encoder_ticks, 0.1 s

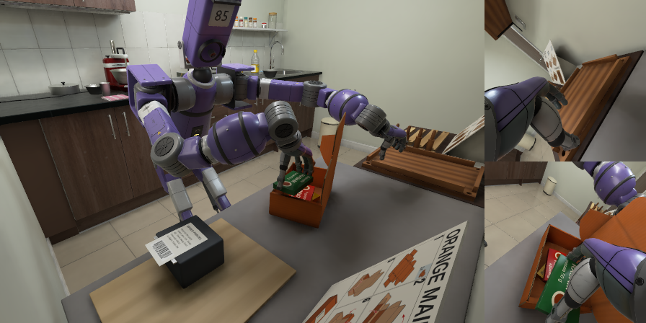R joints 102 14 -51 76 85 -90 -45, 549 29 881, 0 -3 -100, -15 99 -3, 96, tips 14 -15 122, 21 106 124, 4 105 125, -12 105 121. L joints 120 45 -92 65 34 -96 87, 638 481 871, -9 36 -93, -34 -89 -31, 63, tips 15 -8 124, 21 -86 126, 4 -86 125, -12 -86 122. Torso joints 306. Base. Camera 959 -481 1238, -71 56 -43, 62 78 0
3209,2211,1470,2918,3016,1020,1537,96,14,-15,122,21,106,124,4,105,125,-12,105,121,3412,2563,999,2791,2436,961,3041,63,15,-8,124,21,-86,126,4,-86,125,-12,-86,122,306,0,0,2048

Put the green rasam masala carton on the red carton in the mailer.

3230,2131,1435,2846,3037,1014,1453,91,15,3,126,21,98,127,4,102,125,-12,101,122,3412,2564,999,2791,2436,961,3041,63,15,-8,124,21,-86,126,4,-86,125,-12,-86,122,306,0,0,2048
